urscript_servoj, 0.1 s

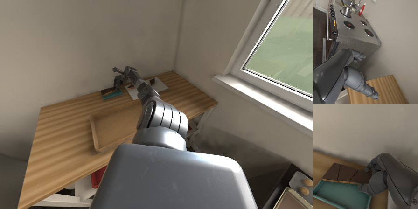R joints 26 57 22 39 65 -55 1, 445 -752 29, 42 34 -84, 63 -78 0, 22, tips 14 21 124, 15 71 125, 6 45 63, -10 43 56, -22 42 51. L joints 51 27 -40 140 20 -93 126, 441 31 301, 46 -81 -36, -84 -53 12, 96, tips 15 12 123, 21 -106 124, 4 -106 125, -13 -107 122, -28 -104 102. Torso joints 314. Base. Head -82 45. Camera 15 -84 558, 8 -70 -71, -99 -14 3
servoj([0.4536, 0.9887, 0.3882, 0.6808, 1.1410, -0.9585, 0.0163]) # right
rq_move(197) # right
set_thumb([0.014, 0.021, 0.124]) # right
set_index([0.015, 0.071, 0.125]) # right
set_middle([0.006, 0.045, 0.063]) # right
set_ring([-0.010, 0.043, 0.056]) # right
set_little([-0.022, 0.042, 0.051]) # right
servoj([0.8830, 0.4678, -0.6927, 2.4349, 0.3558, -1.6237, 2.1945]) # left
rq_move(0) # left
set_thumb([0.015, 0.012, 0.123]) # left
set_index([0.021, -0.106, 0.124]) # left
set_middle([0.004, -0.106, 0.125]) # left
set_ring([-0.013, -0.107, 0.122]) # left
set_little([-0.028, -0.104, 0.102]) # left
set_torso([0.314])
set_base([0.000, 0.000, 0.0000])
set_head([-1.4324, 0.7840])

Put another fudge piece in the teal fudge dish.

rq_move(183) # right
set_thumb([0.015, 0.018, 0.124]) # right
set_index([0.015, 0.075, 0.125]) # right
set_middle([0.006, 0.045, 0.069]) # right
set_ring([-0.010, 0.042, 0.060]) # right
set_little([-0.022, 0.041, 0.054]) # right
set_base([0.000, 0.000, 0.0004])
